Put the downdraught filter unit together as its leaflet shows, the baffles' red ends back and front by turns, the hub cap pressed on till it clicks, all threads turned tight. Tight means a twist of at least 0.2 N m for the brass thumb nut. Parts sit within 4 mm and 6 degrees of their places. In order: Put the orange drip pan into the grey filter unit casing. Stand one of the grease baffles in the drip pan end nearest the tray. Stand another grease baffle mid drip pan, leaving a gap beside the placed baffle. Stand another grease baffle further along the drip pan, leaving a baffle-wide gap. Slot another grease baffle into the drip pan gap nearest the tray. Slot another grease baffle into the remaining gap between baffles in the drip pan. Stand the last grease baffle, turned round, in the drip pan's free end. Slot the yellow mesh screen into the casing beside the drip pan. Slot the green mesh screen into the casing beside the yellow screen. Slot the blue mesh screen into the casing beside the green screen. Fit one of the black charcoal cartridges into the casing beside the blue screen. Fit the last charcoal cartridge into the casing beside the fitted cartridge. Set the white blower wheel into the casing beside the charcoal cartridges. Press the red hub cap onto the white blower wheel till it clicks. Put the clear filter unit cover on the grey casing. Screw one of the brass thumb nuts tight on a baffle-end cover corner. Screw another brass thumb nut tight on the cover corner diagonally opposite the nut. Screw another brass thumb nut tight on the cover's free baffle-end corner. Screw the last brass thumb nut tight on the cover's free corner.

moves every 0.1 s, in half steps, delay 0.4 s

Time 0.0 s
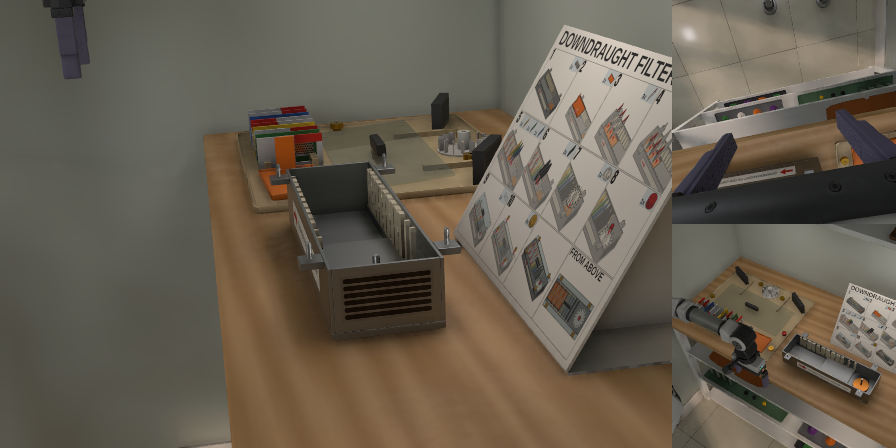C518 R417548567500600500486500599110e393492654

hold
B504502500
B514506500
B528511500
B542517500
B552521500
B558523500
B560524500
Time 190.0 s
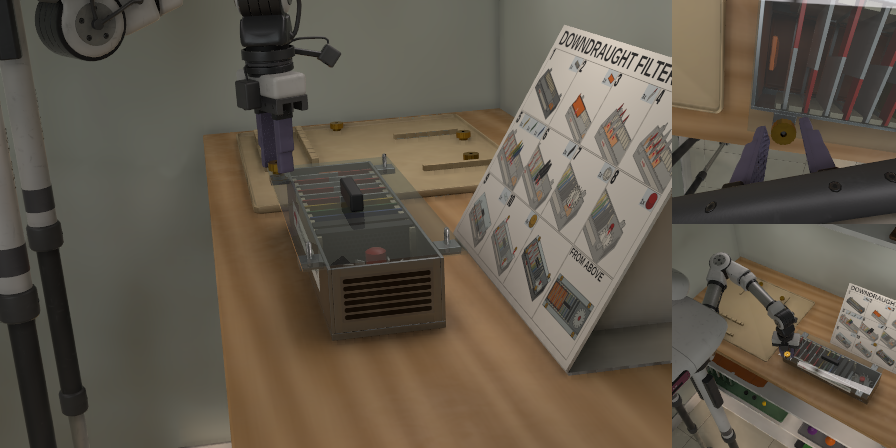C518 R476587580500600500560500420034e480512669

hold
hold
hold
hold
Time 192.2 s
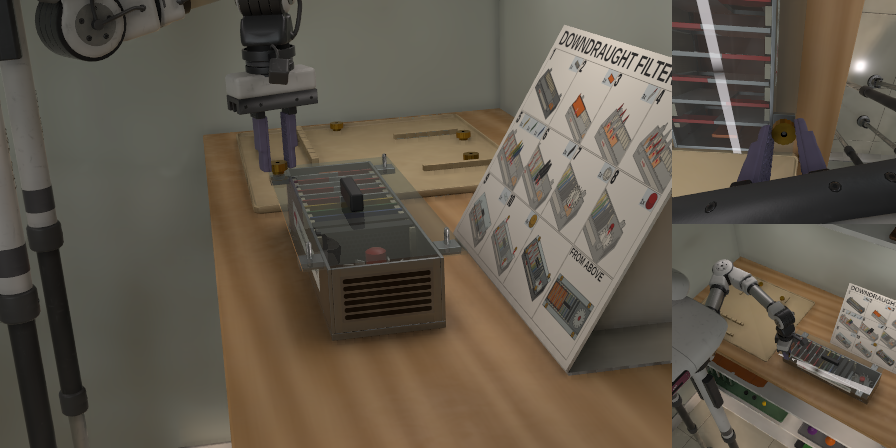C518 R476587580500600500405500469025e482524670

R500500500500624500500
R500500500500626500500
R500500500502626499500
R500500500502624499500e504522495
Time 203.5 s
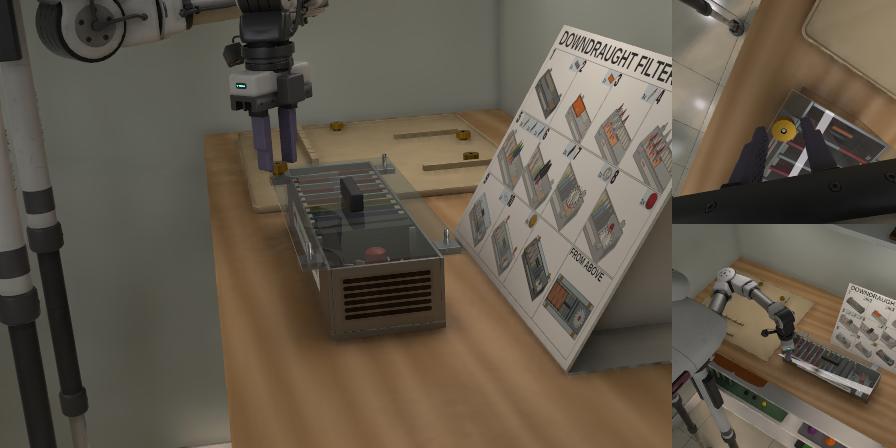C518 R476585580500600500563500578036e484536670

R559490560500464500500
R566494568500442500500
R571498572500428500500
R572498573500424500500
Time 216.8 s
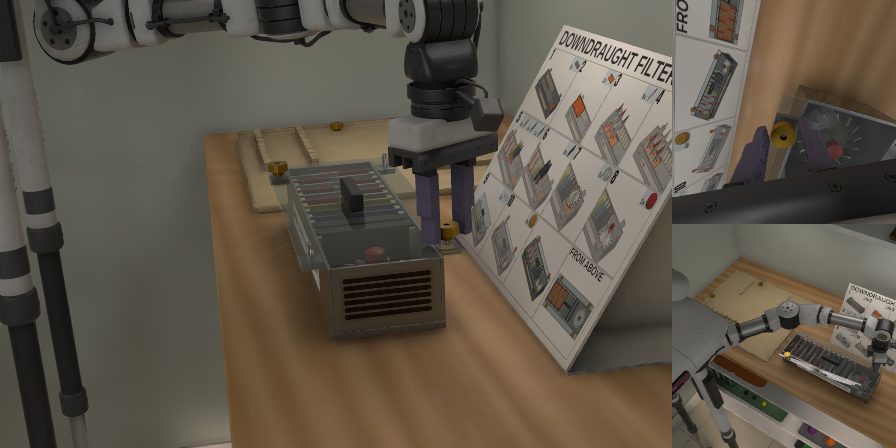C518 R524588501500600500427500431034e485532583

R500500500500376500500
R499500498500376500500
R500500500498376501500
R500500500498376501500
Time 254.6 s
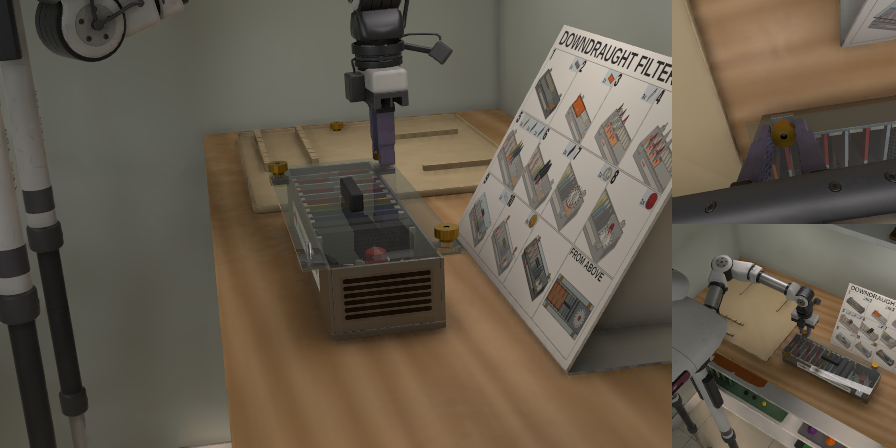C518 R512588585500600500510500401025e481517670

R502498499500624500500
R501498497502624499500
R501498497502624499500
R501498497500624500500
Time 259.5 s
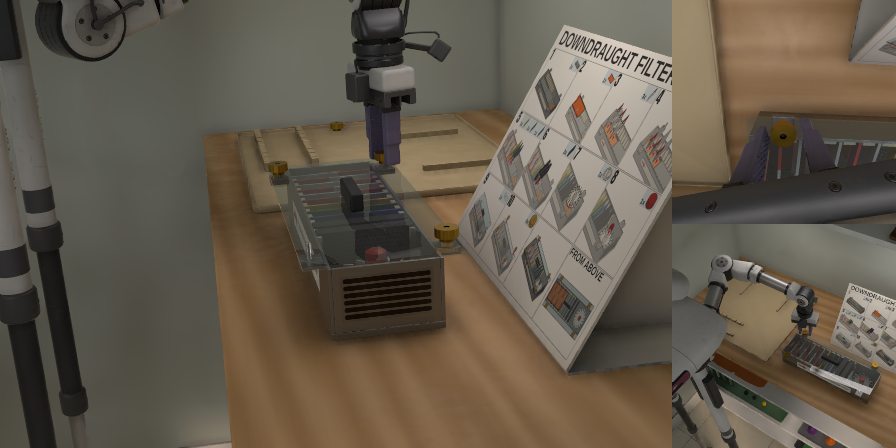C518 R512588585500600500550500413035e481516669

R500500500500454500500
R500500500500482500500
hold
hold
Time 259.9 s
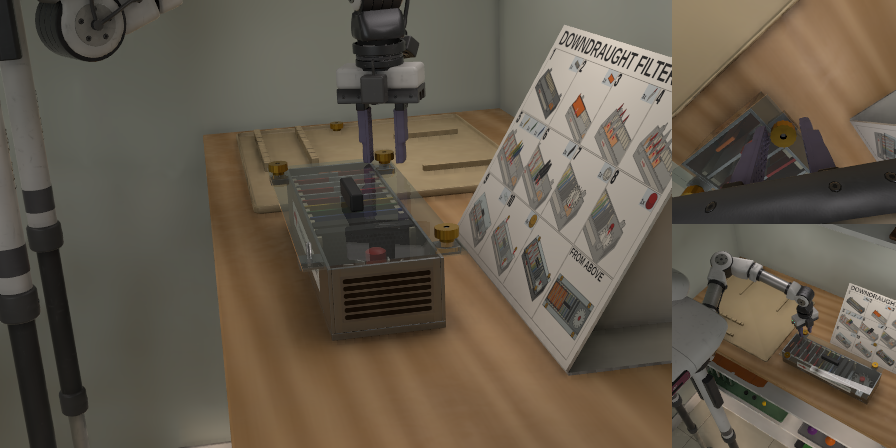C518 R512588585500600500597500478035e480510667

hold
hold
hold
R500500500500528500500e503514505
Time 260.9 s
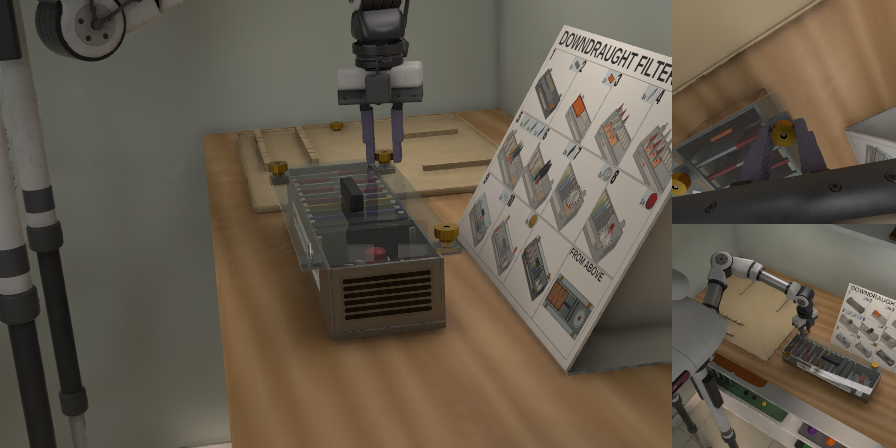C518 R512588585500600500598500479025e480510668

R502500499500624500500
R502498499502626499500
R502498499502626499500
R502498499500624500500e505530504
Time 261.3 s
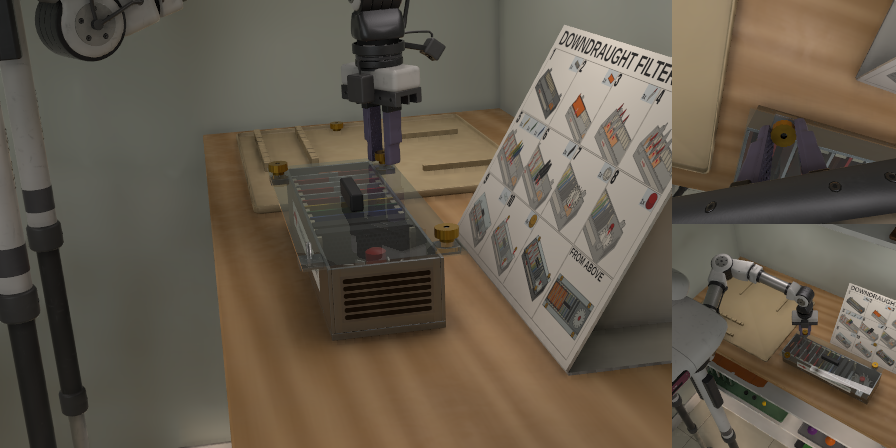C518 R512588585500600500553500415025e481515669

R502498499500624500500
R502498499500624500500
R502498499499626498500
R501498497500626500500
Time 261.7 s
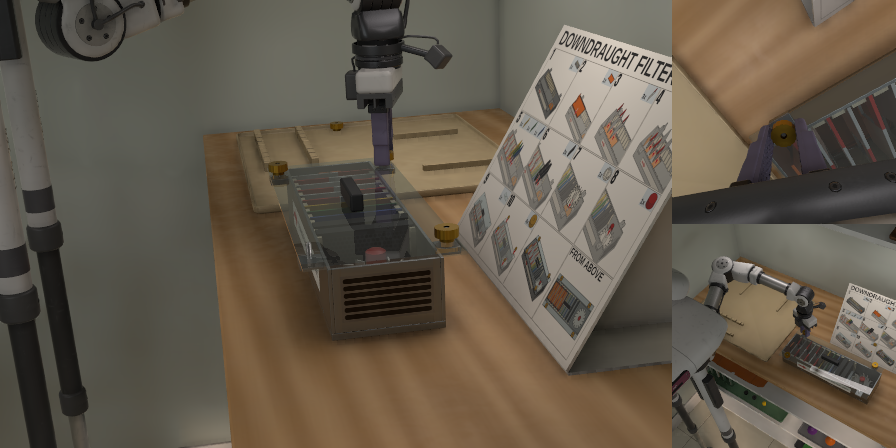C518 R512588585500600500470500405025e482519670

R501498497500626500500
R501498497500624500500
R501498497500624500500
R501498497500624500500
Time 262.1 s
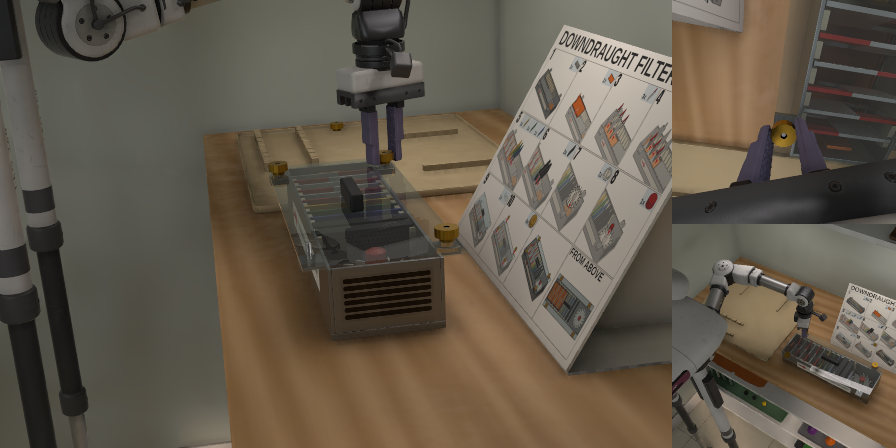C518 R512588585500600500408500460025e482524671

R501498497500626500500
R501498497500626500500
R499498498500626500500
R499498498500624500500
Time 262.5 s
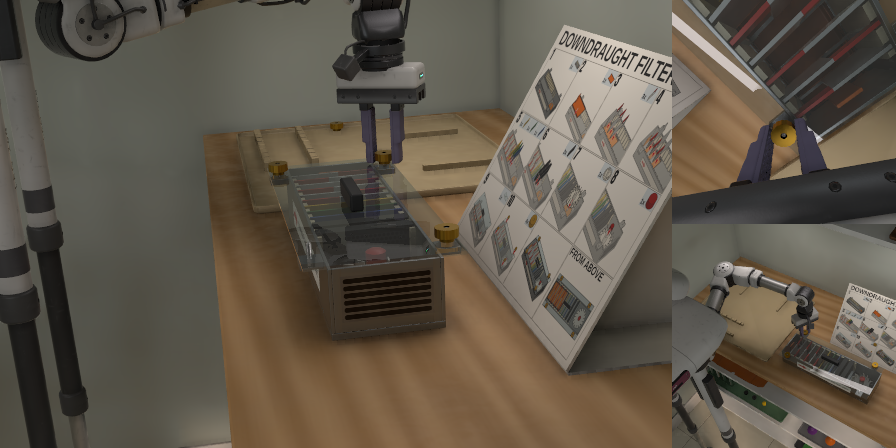C518 R512588585500600500410500544025e483527671

R499498498500624500500
R499498498502624499500e501516502
R499498498502622499500
R500498500500606500500
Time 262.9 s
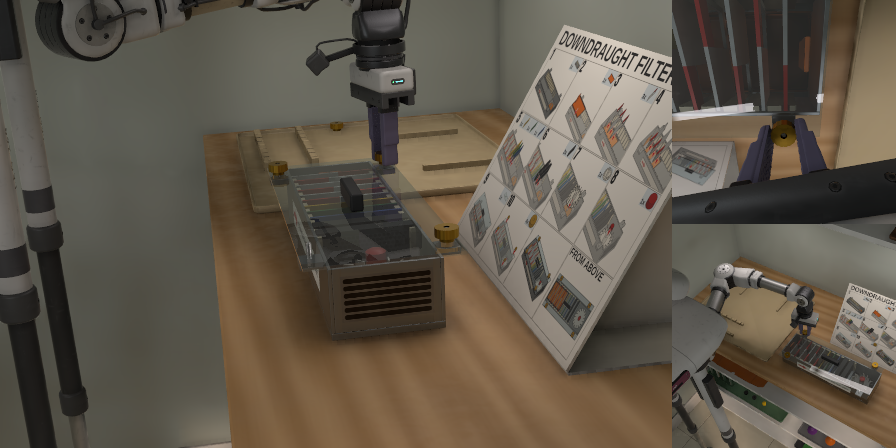C518 R512588585500600500476500597025e483530671

R500498500500582500510
R500498500500546500509
R500498500500518500500
hold
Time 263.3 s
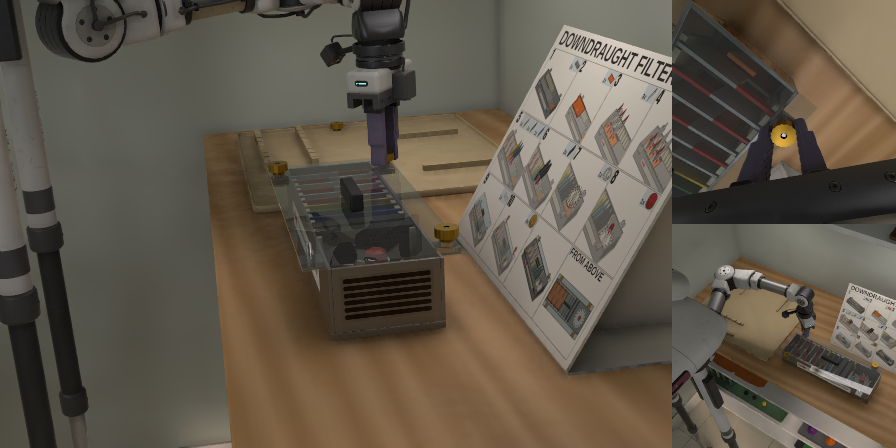C518 R512588585500600500557500582025e483533671

hold
hold
R500500500500496500500
R500500500500472500500
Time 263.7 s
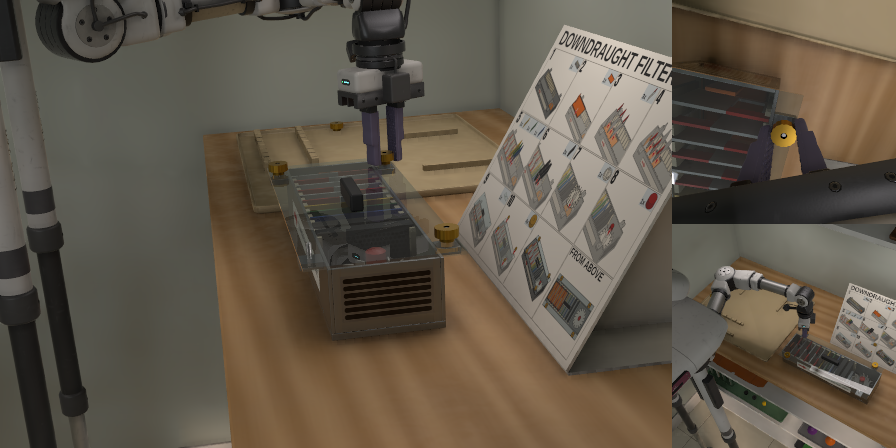C518 R512588585500600500584500555030e483533671

R500500500500444500500
R500500500500412500500
R500500500500390500500
R500500500500378500500
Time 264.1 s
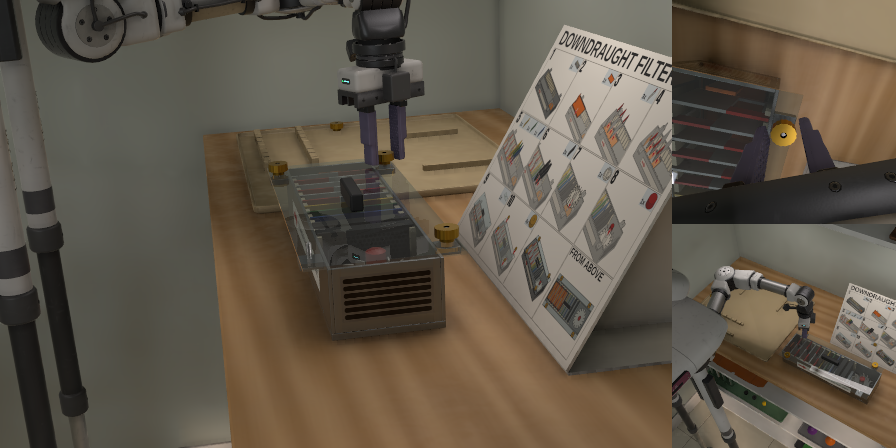C518 R512588585500600500583500556034e483533671

R500500500500374500500e500494500
R500500500498374501500
R500500500498376501500
R500500500500376500500
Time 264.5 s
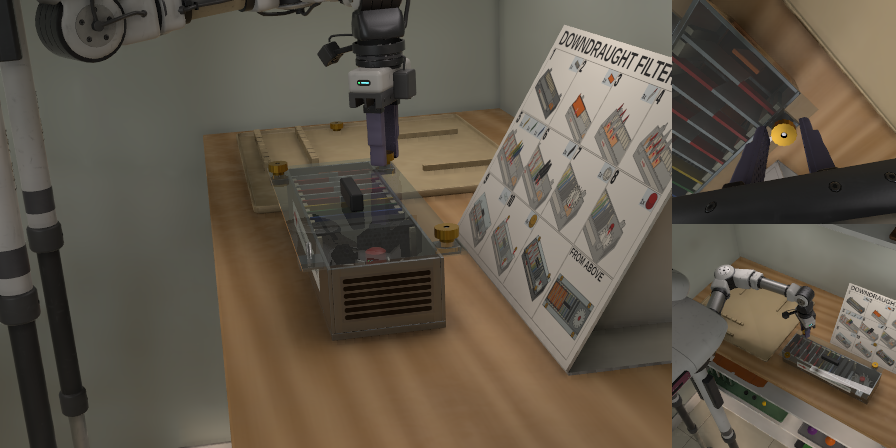C518 R512588585500600500533500594034e483531671

R500500500500376500500
R500500500500376500500
R500500500497376499500
R500500500499374498500
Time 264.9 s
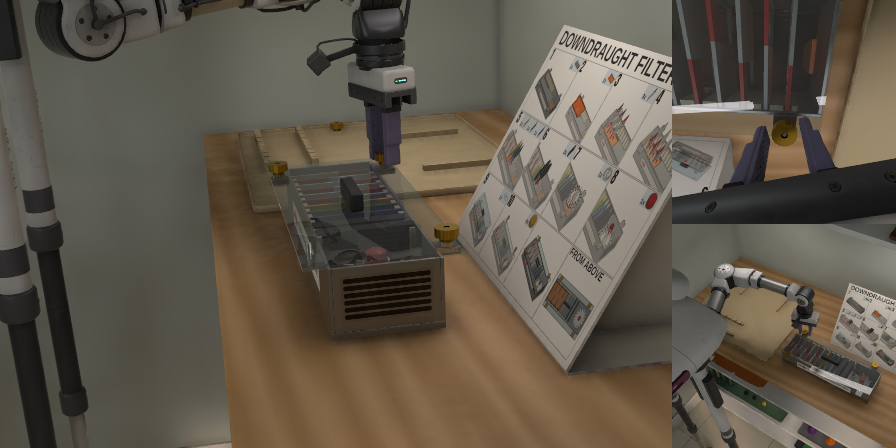C518 R512588585500600500449500586034e483530671

R500500500500374500500
R500500500498376501500
R500500500498376501500e497488502
R500500500500376500500
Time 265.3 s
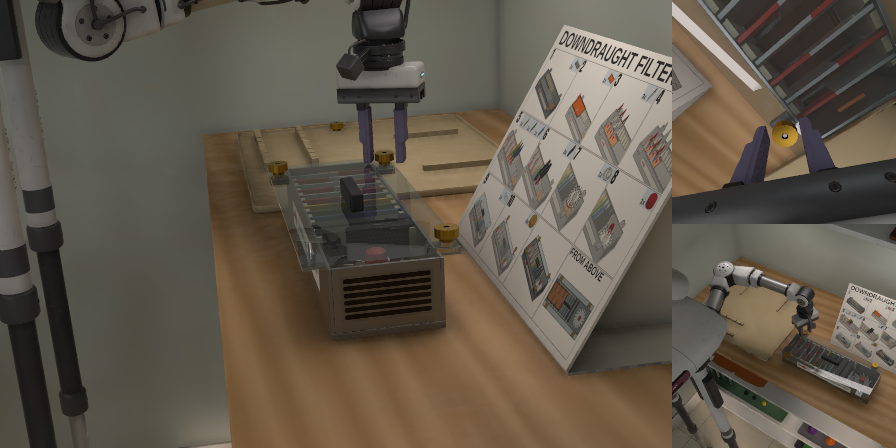C518 R512588585500600500402500518034e483527671

R500500500500376500500
R500500500500376500500
R500500500500374500500
R500500500499374498500
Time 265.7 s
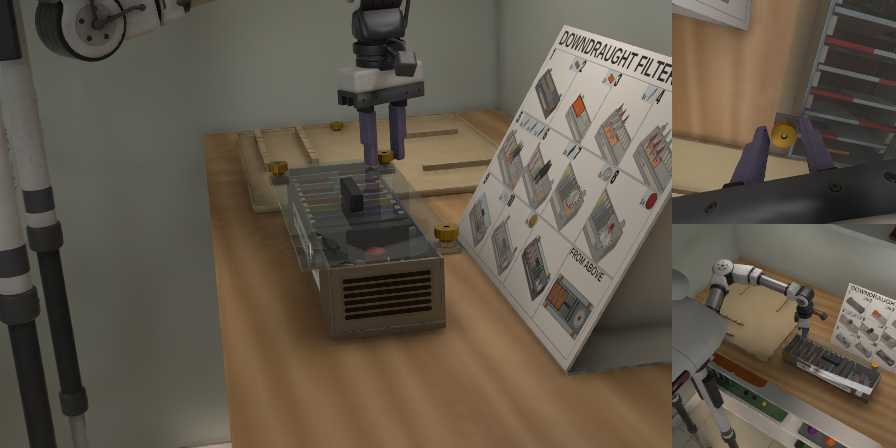C518 R512588585500600500423500436034e482523670

R500500500499376498500e496482498
R500498500498376501500
R500500500498376501500
R500500500500376500500
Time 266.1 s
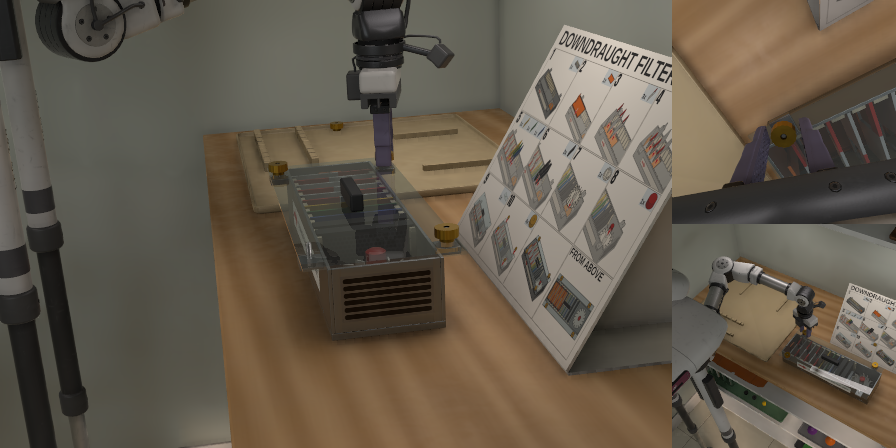C518 R512588585500600500498500400034e482519670

R499500498500378500500
R500498500500396500500
R500500500500418500466
R500500500500454500500
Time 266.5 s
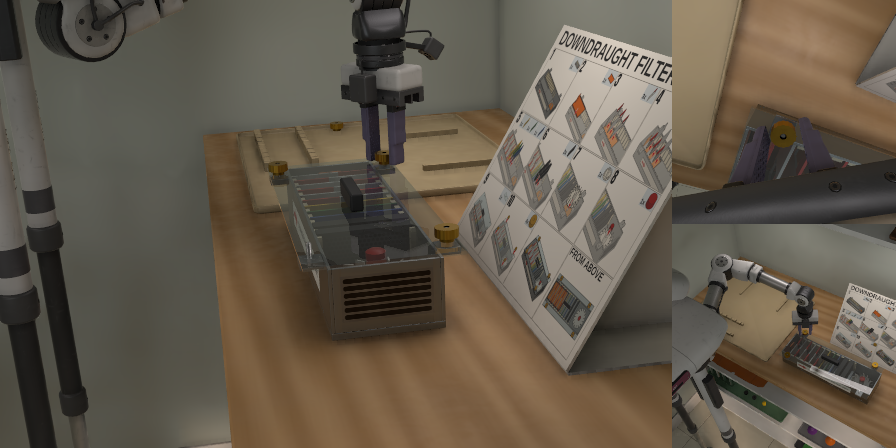C518 R512588585500600500575500434034e481515669

R500500500498482501500
hold
R500500500500500500500
hold
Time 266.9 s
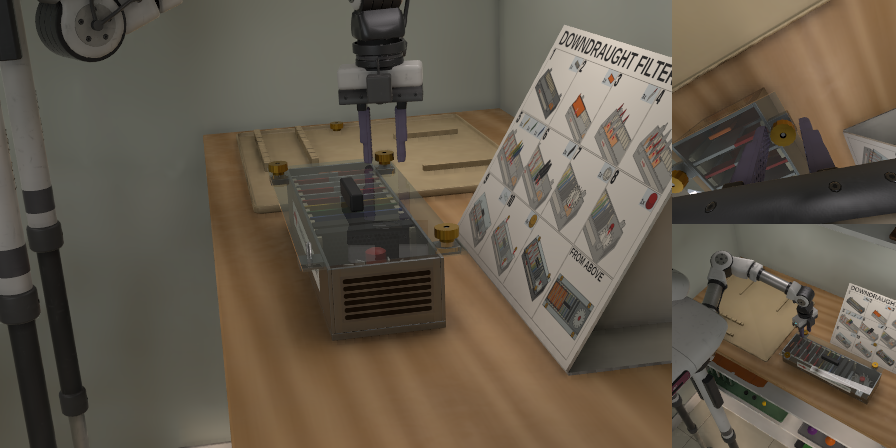C518 R512588585500600500600500494034e480509667

hold
hold
R500500500500528500500
R500500500500560500500
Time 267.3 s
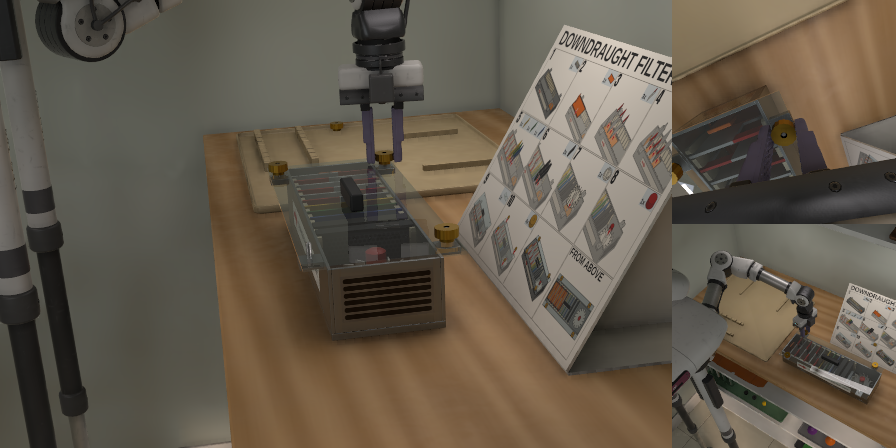C518 R512588585500600500600500498025e480509667

R500500500500592500500
R502500499500612500500e506532510
R502500499500624500500
R502500499500626500500
R502500499499626498500
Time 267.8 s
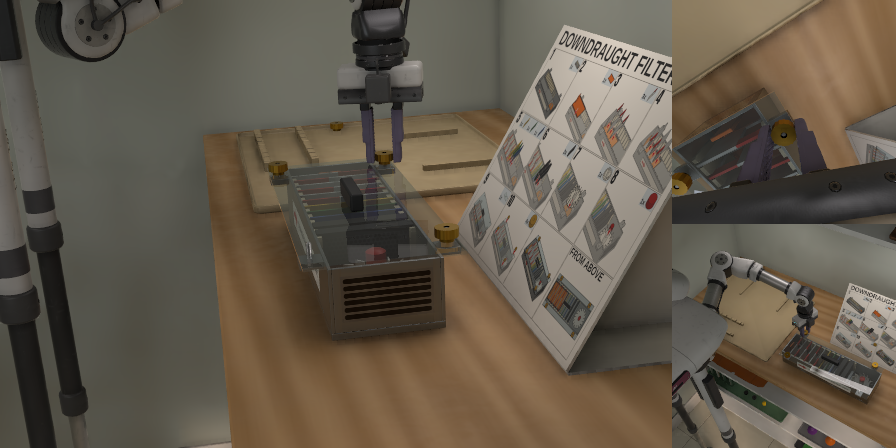C518 R512588585500600500598500479025e480510668

R502500499499626498500
R502500499500628500500
R502500499500628500500
R502500499499628498500
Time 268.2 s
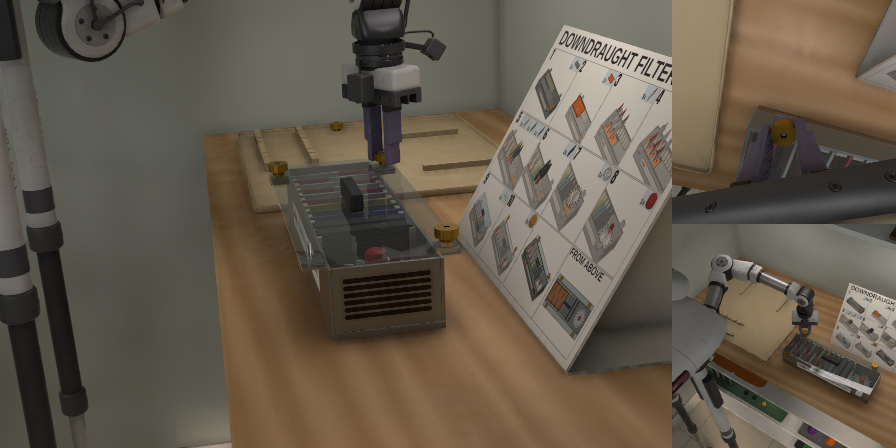C518 R512588585499600500552500414025e481516669

R502500499499626498500
R502500499499626498500
R502500499500626500500
R501500497502628499500
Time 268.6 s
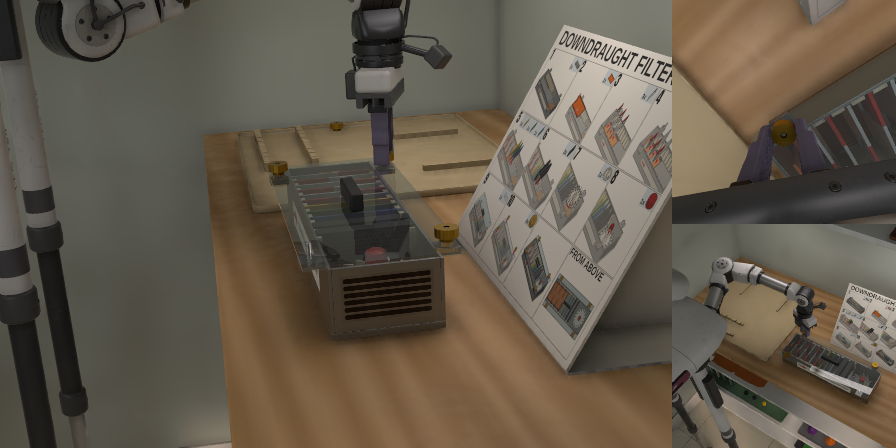C518 R512588585499600500467500406025e482520670

R501500497502628499500e504522500
R501500497500628500500
R501500497500628500500
R501500497500628500500
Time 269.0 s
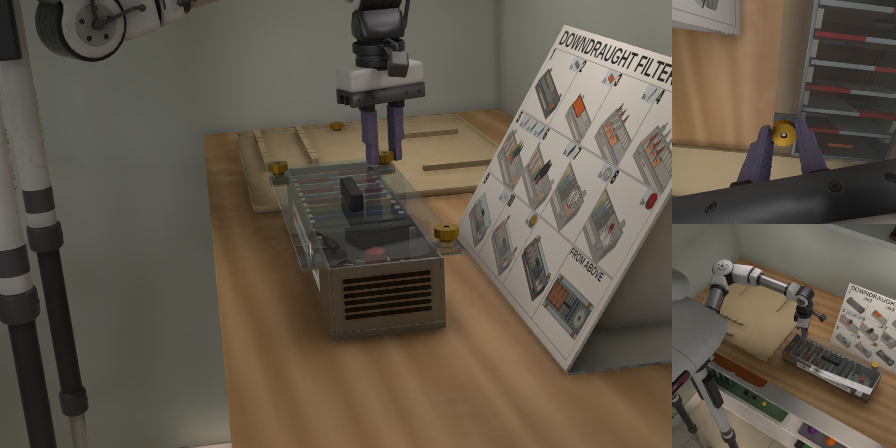C518 R512588585500600500406500465025e482524671

R501500497500624500500
R499500498500606500500
R499500498500584500500
R499500498500562500500
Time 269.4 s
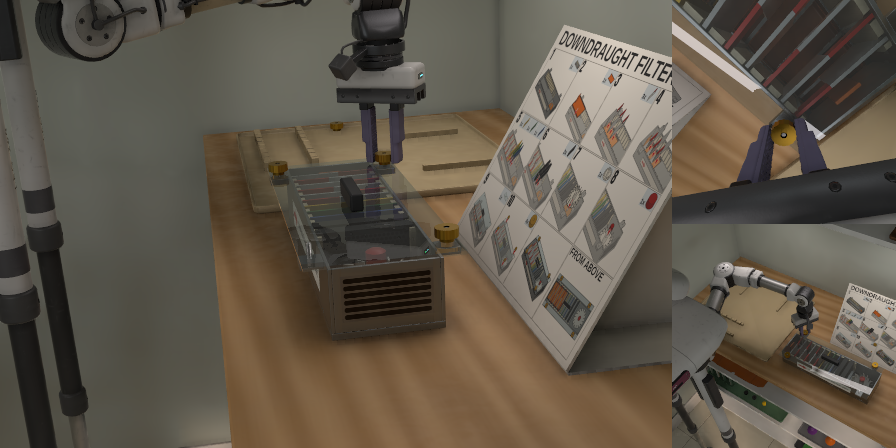C518 R512588585500600500413500550025e483528671

R499500498500548500500
R499500498500534500500
R499500498500526500500
R499500498500522500500
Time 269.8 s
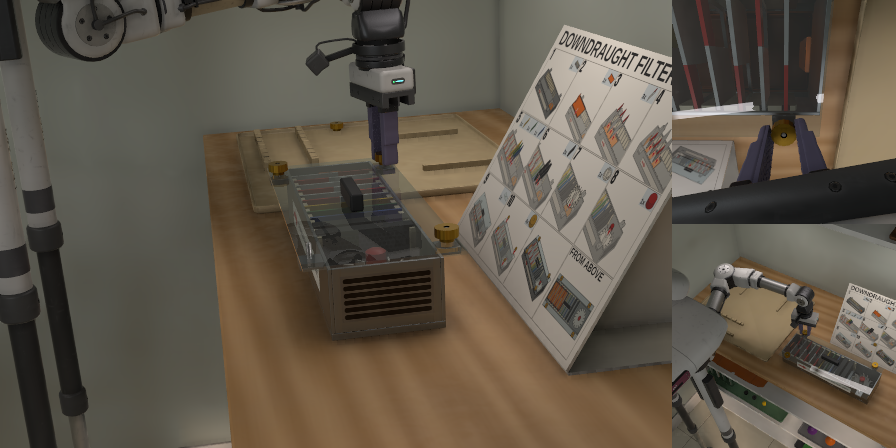C518 R512588585500600500470500595025e483530671

R499500498500522500500
R499500498500522500500
R499500498500522500500
R499500498500522500500
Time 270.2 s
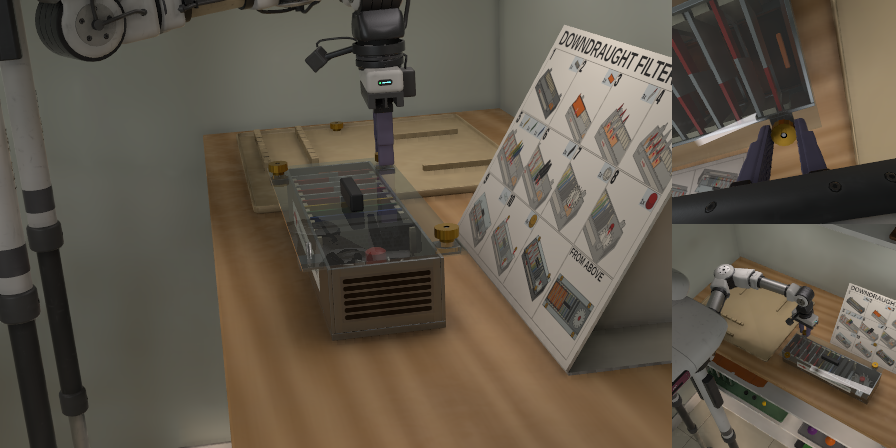C518 R512588585500600500496500600025e483531671

R500500500500520500500
R500500500500516500500
R500500500500512500500
R500500500500508500500
